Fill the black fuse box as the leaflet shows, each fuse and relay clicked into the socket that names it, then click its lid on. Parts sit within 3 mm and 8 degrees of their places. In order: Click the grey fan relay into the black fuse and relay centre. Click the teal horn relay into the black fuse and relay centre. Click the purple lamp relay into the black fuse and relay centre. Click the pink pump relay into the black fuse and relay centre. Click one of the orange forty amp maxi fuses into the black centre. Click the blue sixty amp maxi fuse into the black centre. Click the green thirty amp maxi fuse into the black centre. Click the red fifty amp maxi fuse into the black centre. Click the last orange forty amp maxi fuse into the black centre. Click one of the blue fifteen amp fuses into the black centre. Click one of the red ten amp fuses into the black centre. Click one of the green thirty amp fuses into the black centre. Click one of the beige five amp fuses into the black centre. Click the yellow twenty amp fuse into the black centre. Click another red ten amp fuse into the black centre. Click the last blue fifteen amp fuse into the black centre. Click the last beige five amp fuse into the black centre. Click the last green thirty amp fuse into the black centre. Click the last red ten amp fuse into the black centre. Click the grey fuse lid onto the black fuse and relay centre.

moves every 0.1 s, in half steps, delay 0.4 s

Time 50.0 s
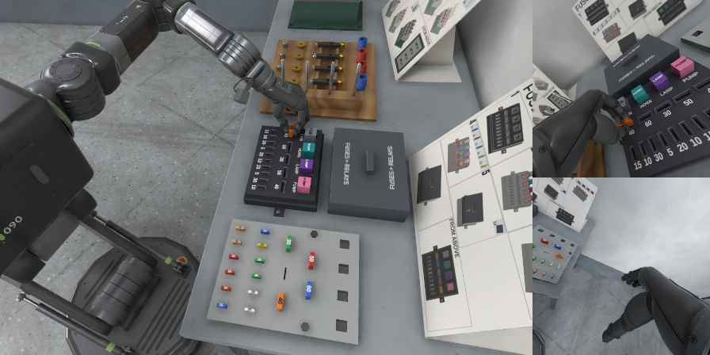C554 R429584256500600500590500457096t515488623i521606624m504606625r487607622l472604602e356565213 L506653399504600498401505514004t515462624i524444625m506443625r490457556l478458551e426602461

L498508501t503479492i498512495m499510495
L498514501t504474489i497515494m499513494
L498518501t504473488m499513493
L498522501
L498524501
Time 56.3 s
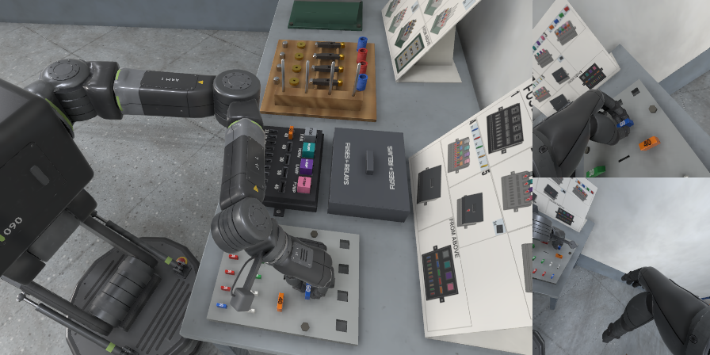C554 R429584256500600500590500457096t515488623i521606624m504606625r487607622l472604602e356565213 L510660300503600498402503517006t515465624i524444626m507444626r490460566l478461559e477615385

L497430528r500500497l500500498
L493428559
L492446590r500499497l500500498
L492470609
L492490616r500499498l500499498e476494608
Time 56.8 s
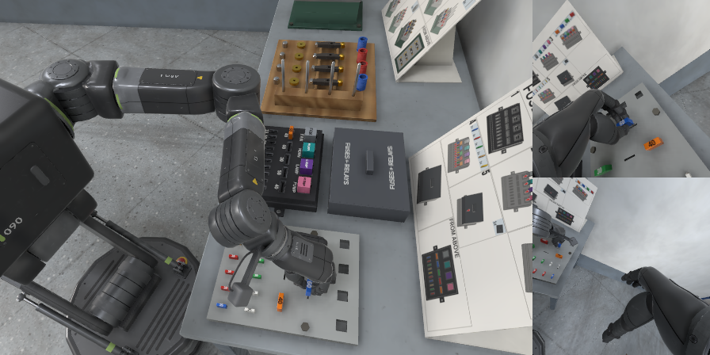C554 R429584256500600500590500457096t515488623i521606624m504606625r487607622l472604602e356565213 L510654300503600498402504517004t515462624i524444625m507443625r490460561l479460556e477611385

L492496616e467494613
L491496614
L490500616501500502500r500499499l500499499
L491498617
L491498617
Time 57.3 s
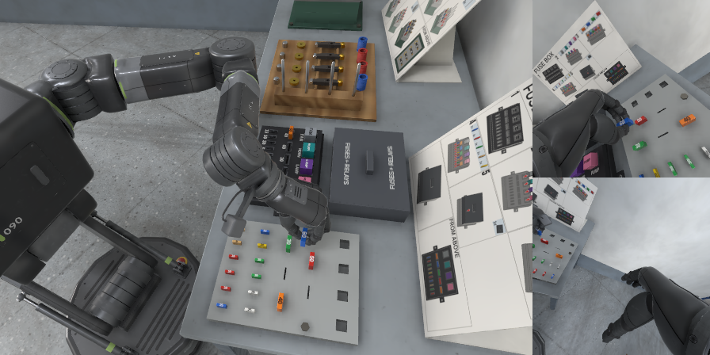C554 R429584256500600500590500457096t515488623i521606624m504606625r487607622l472604602e356565213 L509643322504600498402504517004t515462624i525444625m507443625r490459558l479460553e475607406

L491498614t503482493r499499499l500500499
L491498614
L490498613
L490500613
L490506603
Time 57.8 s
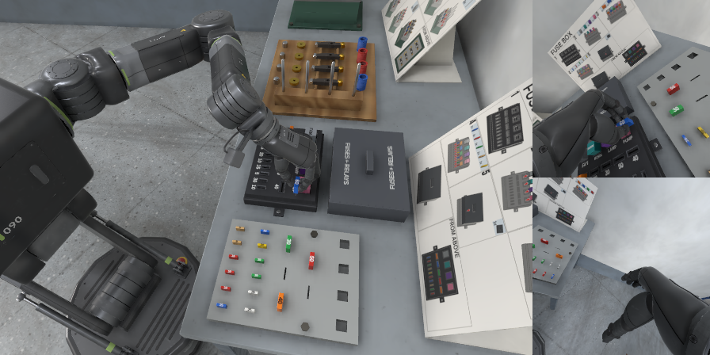C554 R429584256500600500590500457096t515488623i521606624m504606625r487607622l472604602e356565213 L507643352503600498402504517004t515462624i525444625m507443625r490458557l478458552e461607434

L493516585
L495524555
L497528525
L499520506
L500510500
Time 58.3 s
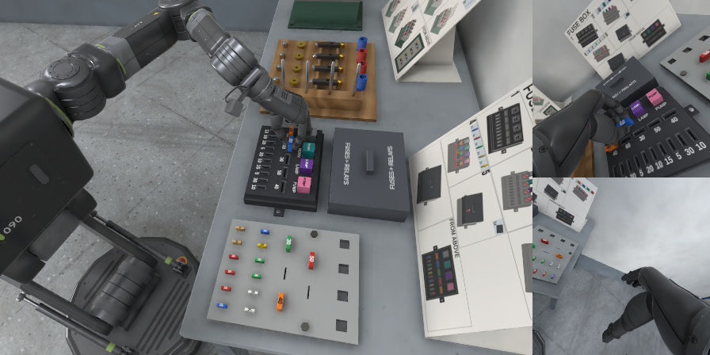C554 R429584256500600500590500457096t515488623i521606624m504606625r487607622l472604602e356565213 L505643381503600498402503517004t515462624i525444625m507443625r490458556l478458551e439604455

hold
hold
hold
hold
hold
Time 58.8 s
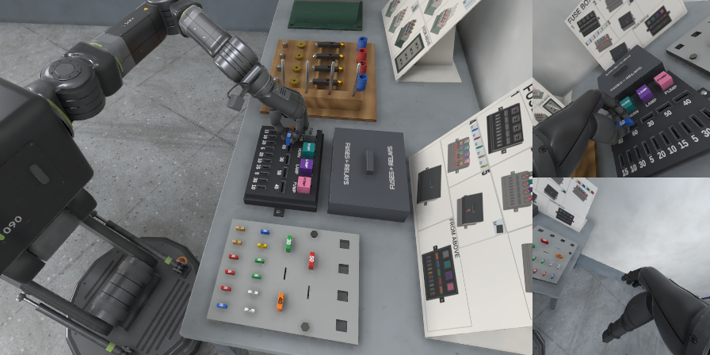C554 R429584256500600500590500457096t515488623i521606624m504606625r487607622l472604602e356565213 L505649389503600498402503518004t515462624i525444625m507443625r490458556l478458551e432603458

L499496496
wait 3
L499508498502496499500
L498516497502494499500
L498518497
L499514498
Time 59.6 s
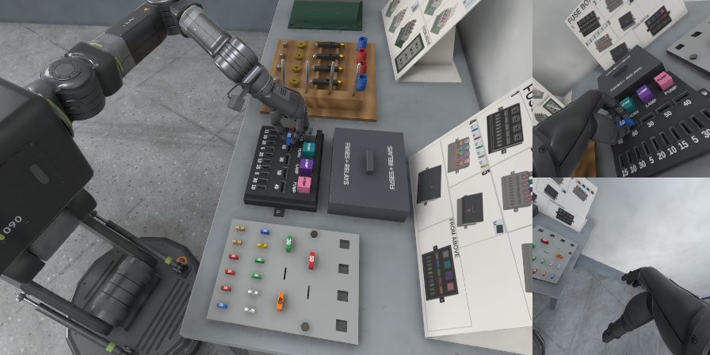C554 R429584256500600500590500457096t515488623i521606624m504606625r487607622l472604602e356565213 L505649389503600499402503517004t515462624i525444625m507443625r490458556l478458551e433603458

L500510500
L499510498
L499508498501498502500
hold
L500504500500500500500
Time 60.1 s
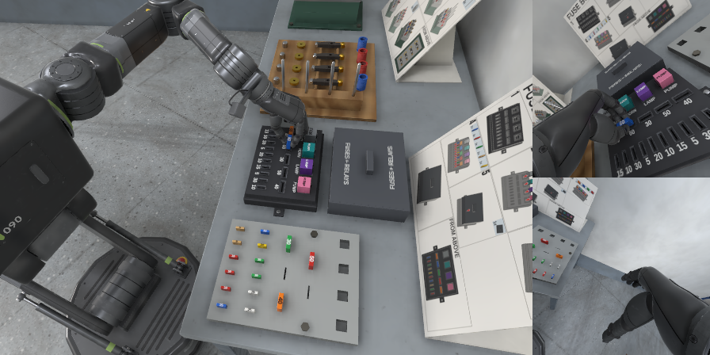C554 R429584256500600500590500457096t515488623i521606624m504606625r487607622l472604602e356565213 L505652388504600499401504515004t515462624i525444625m507443625r490458556l478458551e433603458

hold
L497502500
L497506500t504475489i496514494m498513493
L500510500t504474488r500499500
L498516501t504473488i496515494
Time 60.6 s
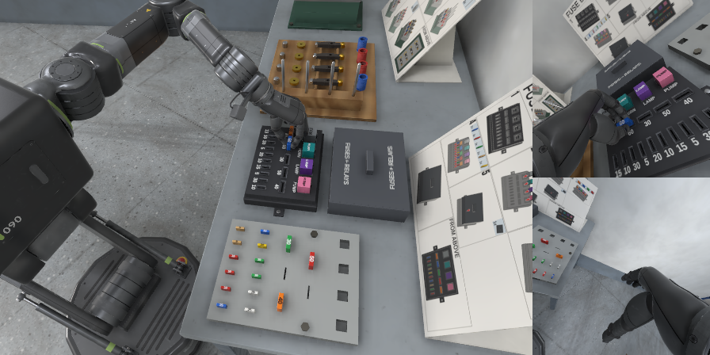C554 R429584256500600500590500457096t515488623i521606624m504606625r487607622l472604602e356565213 L505653388503600499401504514003t515462624i525444625m507443625r490458556l478458551e434604458

L498520501m500513493
L498522501
L498526501
L498524501
L498520501
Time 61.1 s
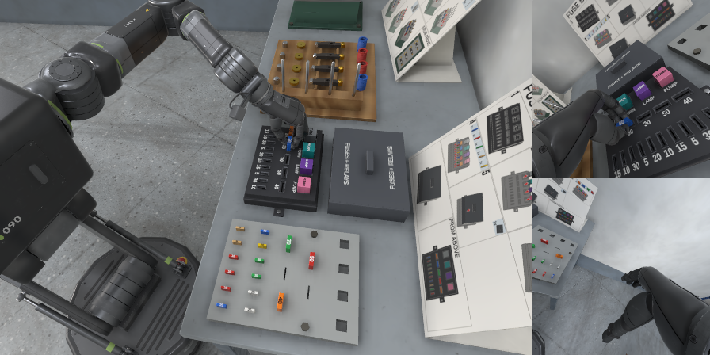C554 R428584256500600500590500457096t515488623i521606624m504606625r487607622l472604602e356565213 L505654388504600499401504514003t515462624i524444625m505444625r490457556l478458551e433604458

hold
hold
L500508500t502486495i499507497m499506497
L499498498t499500500i500501500m500501500
L499498498t500501500i500499500m500499500
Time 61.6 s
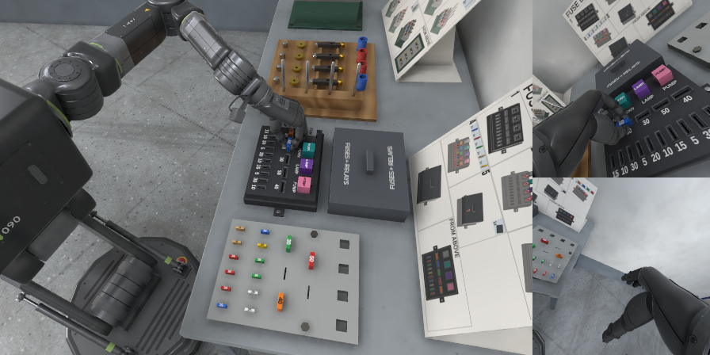C554 R428584256500600500590500457096t515488623i521606624m504606625r487607622l472604602e356565213 L505655388505600499401505514003t515462624i523445625m507444624r490457556l478458551e433604458

L499496498t500501500i499498500m500499500
L499484498t500501500i500498500m500498500
L499468496t500502500i500497500m500497500
L498452484t500505500i500495500m500495500r500502503l501501503
L497448467t501505500i500495500r500501503l500501503
L496462434t500503500m499497500r500502507l501502506
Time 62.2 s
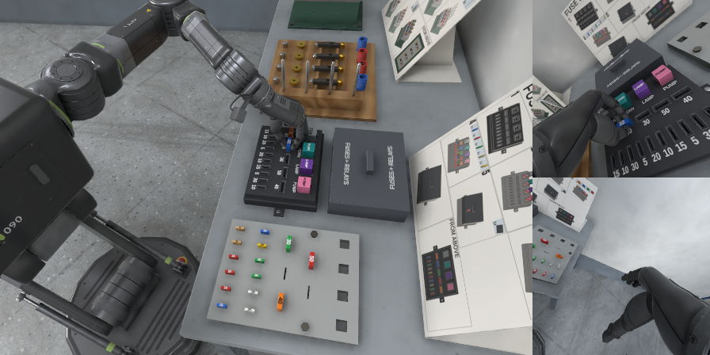C554 R429584256500600500590500457096t515488623i521606624m504606625r487607622l472604602e356565213 L505655388503600499401503514007t515465624i524443626m507442625r490457556l478458551e433604458

L495480407500502500500t500501500r500500504l500501504e577510449
L495492391r500500504l500500503e587508436
L495498391500502500500r500500502l500500502
L495502391r500500502
L494500393
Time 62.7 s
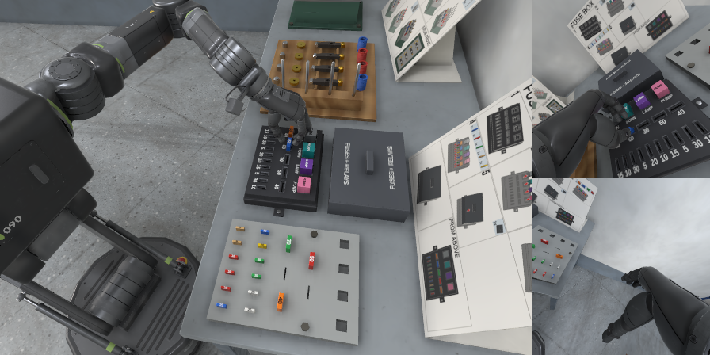C554 R429584256500600500590500457096t515488623i521606624m504606625r487607622l472604602e356565213 L504645382503600499401504514018t515470624i524437626m507437625r490458560l478460554e439605454

L493500391500502500500r500500501l501500501
L492502394r500501501
L494506393l501500501
L493512398r500501501e544506404
L494524418499502498500e529508424
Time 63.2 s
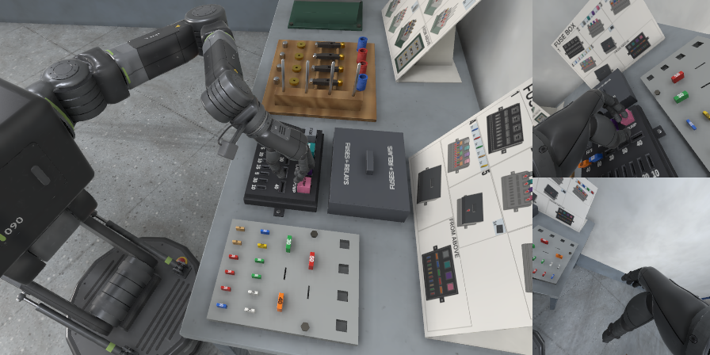C554 R429584256500600500590500457096t515488623i521606624m504606625r487607622l472604602e356565213 L503645353503600499401503516018t515470624i524437626m506437625r490459564l478460558e461607435

L495532445
L496536472498502501500
L498526491
L498514501
hold
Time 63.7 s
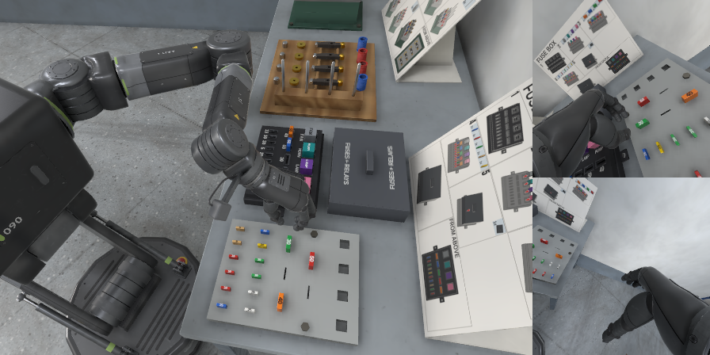C554 R429584256500600500590500457096t515488623i521606624m504606625r487607622l472604602e356565213 L502648327503600499401503517018t515470624i524437626m506437625r490460566l479460559e473609411

hold
hold
hold
hold
L500500503
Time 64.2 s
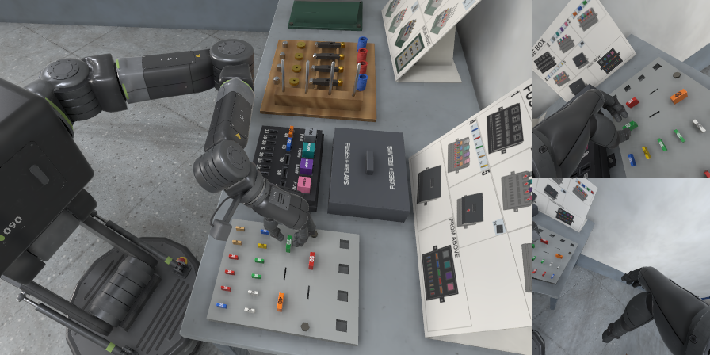C554 R429584256500600500590500457096t515488623i521606624m504606625r487607622l472604602e356565213 L501654324503600499402503518018t515470624i524437626m506437625r490460566l479460559e474612408

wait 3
L498506501
L500516503
L500522503
L498522501t500497500i500503500m500502501
L498518501t500495500i500506500m500504501
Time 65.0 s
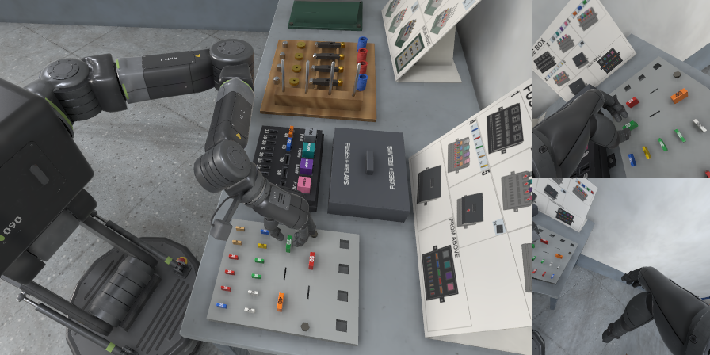C554 R429584256500600500590500457096t515488623i521606624m504606625r487607622l472604602e356565213 L502654324503600499402503518018t515470624i524437626m506437625r490460566l479460559e474612409

L498510501t500495500m500504500
L498502501t500495500i500506500m500506500
Lt500495500i500506500m500506500
Lt500495500i500506500m500505500
Lt501496499i499503499m500502499
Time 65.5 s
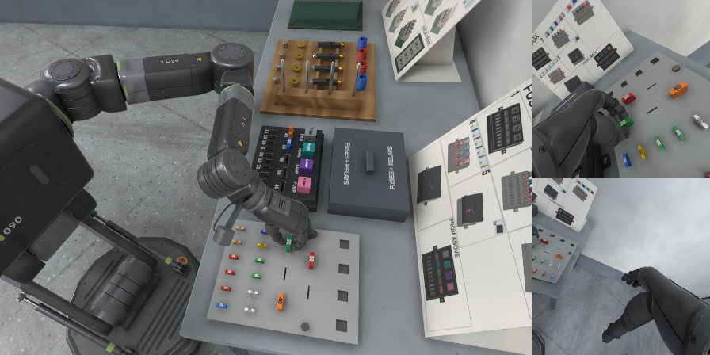C554 R429584256500600500590500457096t515488623i521606624m504606625r487607622l472604602e356565213 L502660324503600499402503518012t515467624i524440626m506439626r490460566l479460559e473615409

Lt501488496i498506497m500504497r500500498l500500499
L498494501t502482492i498508495m499507495r500500497l500500497
L498482501t502481492i498510495m499508495
L500460503t502481493i498511496m499510496r500500497
L498440507r500500497l501499498e502470503
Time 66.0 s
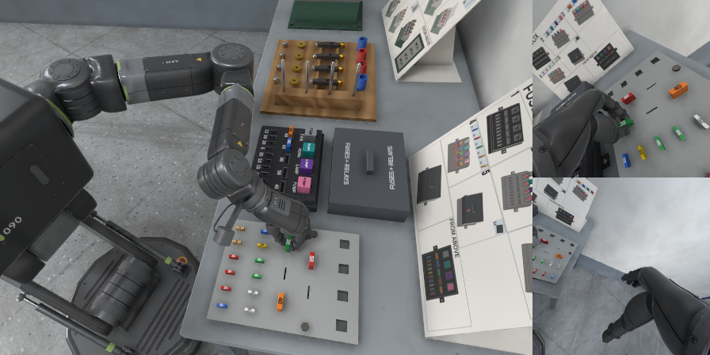C554 R429584256500600500590500457096t515488623i521606624m504606625r487607622l472604602e356565213 L502660324503600499402503518006t515465625i524444626m506443626r490460566l479460559e473615409

L498430527m500509496l501499498e496462524
L500428561r500500497l501499498
L501444591l500500498
L499472608r500499497l500500498
L500492615
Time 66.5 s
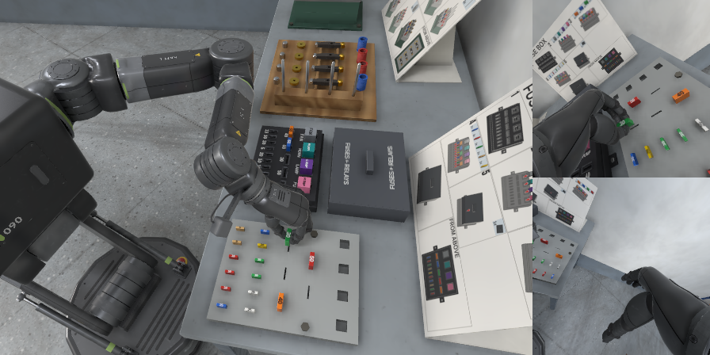C554 R429584256500600500590500457096t515488623i521606624m504606625r487607622l472604602e356565213 L502652325503600499402503518004t515463624i524445626m506444625r490460561l479460555e474612409

L500498620t503480493r500499498l500499498
L501498617
L500500615
L499506608r500499499
L498516588
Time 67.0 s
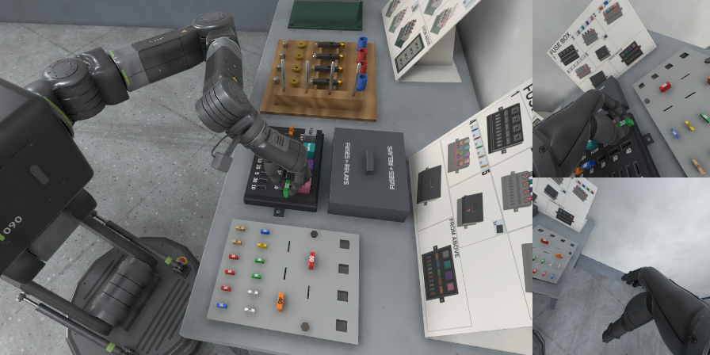C554 R429584256500600500590500457096t515488623i521606624m504606625r487607622l472604602e356565213 L502643350503600498402503518004t515463624i524445626m507444625r490459558l479459553e464607430

L499524557
L500528526
L499522506
hold
hold
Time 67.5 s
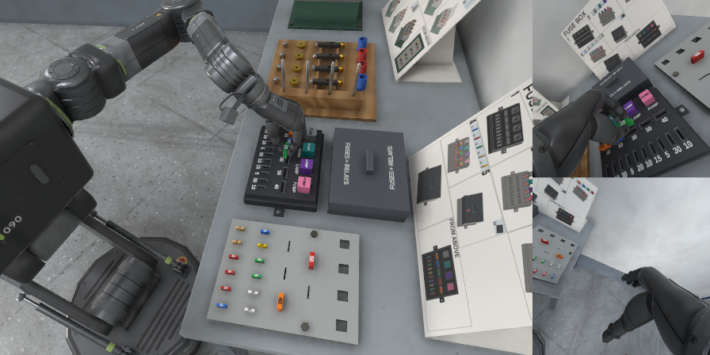C554 R429584256500600500590500457096t515488623i521606624m504606625r487607622l472604602e356565213 L503645377503600498402503518003t515463625i524445626m507444625r490458556l478459551e443605452

hold
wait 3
L500496497
hold
L499498498
hold
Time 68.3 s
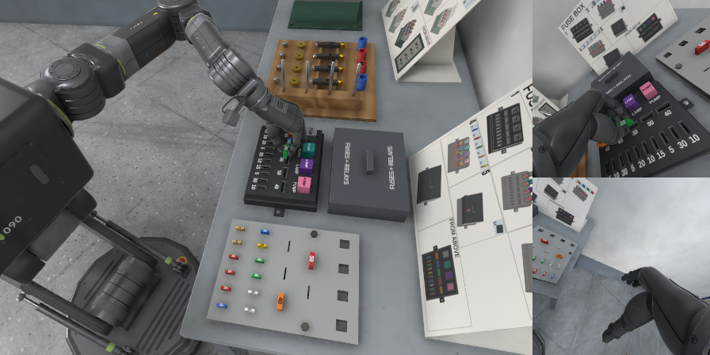C554 R429584256500600500590500457096t515488623i521606624m504606625r487607622l472604602e356565213 L503649379503600499402503518003t515463625i524445626m507444625r490458556l478459551e440605454

hold
L500508500502492499500
L500516500503484500500
L499518498
L499514498501494502500
L499510498
